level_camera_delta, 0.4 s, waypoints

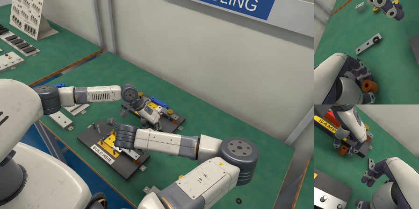R -13 732 488, 0 100 1, 66 -1 75, 33, tips 15 23 125, 23 71 125, 6 71 125, -10 40 63, -22 39 57. L 0 805 637, 0 100 0, -95 0 31, 17, tips 16 -31 124, 24 -63 126, 6 -63 125, -10 -40 65, -21 -39 58. Base. Camera 832, 3 70 71, 100 -4 0

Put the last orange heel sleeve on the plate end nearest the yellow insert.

R606503484500511500499t500501500i500500500m500500500r500499501l501500503 L427464501500485500485t501489497i499507498m499506498r500500496l501500496 B500500500
